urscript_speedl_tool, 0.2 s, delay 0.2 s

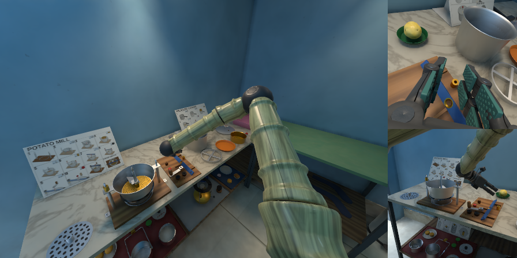R -113 536 761, 12 58 81, 99 0 -15, 32. Camera 674, 0 45 90, 100 0 0

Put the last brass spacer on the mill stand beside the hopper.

speedl(in_tool([-0.004, 0.016, 0.042, 0.00, 0.00, 0.00]), a=5)
rq_move(182)
